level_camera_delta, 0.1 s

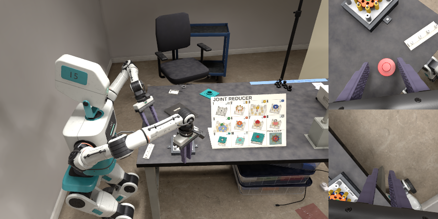R 57 869 808, 0 100 0, -71 0 -70, 25. L -126 908 1137, 31 91 -27, -65 0 -76, 66. Base. Camera 990, -3 57 82, 100 6 0

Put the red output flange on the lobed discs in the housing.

R500501500500500500500 L480503514500509500500 B500500500
